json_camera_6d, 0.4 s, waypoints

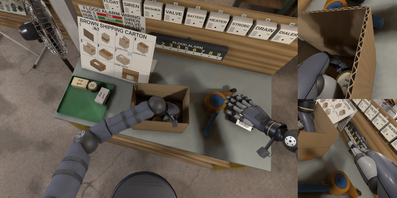R 369 86 783, -11 19 98, -52 -85 10, 27, tips 55 104 74, 26 141 100, 4 151 106, -17 144 98, -40 123 85. L 106 110 957, -9 62 78, -79 43 -43, 47, tips 15 -13 124, 24 -75 125, 6 -77 125, -10 -43 56, -22 -41 51. Base. Camera 992, -1 -37 -93
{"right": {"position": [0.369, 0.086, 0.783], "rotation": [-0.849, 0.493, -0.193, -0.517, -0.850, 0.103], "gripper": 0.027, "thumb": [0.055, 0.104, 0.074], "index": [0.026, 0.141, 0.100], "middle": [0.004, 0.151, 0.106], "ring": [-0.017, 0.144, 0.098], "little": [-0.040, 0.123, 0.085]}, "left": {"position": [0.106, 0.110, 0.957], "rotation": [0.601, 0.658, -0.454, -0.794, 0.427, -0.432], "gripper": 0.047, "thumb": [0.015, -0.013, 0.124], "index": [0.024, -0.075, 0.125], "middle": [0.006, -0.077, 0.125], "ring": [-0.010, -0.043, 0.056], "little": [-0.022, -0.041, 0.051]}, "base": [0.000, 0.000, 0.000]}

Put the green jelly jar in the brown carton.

{"right": {"position": [0.368, 0.086, 0.783], "rotation": [-0.849, 0.493, -0.193, -0.517, -0.850, 0.103], "gripper": 0.027, "thumb": [0.055, 0.103, 0.075], "index": [0.027, 0.144, 0.096], "middle": [0.004, 0.154, 0.101], "ring": [-0.017, 0.144, 0.098], "little": [-0.040, 0.123, 0.085]}, "left": {"position": [0.106, 0.120, 0.980], "rotation": [0.601, 0.659, -0.452, -0.794, 0.430, -0.430], "gripper": 0.033, "thumb": [0.016, -0.031, 0.121], "index": [0.023, -0.064, 0.123], "middle": [0.006, -0.067, 0.123], "ring": [-0.010, -0.042, 0.056], "little": [-0.022, -0.041, 0.051]}, "base": [0.000, 0.000, 0.000]}
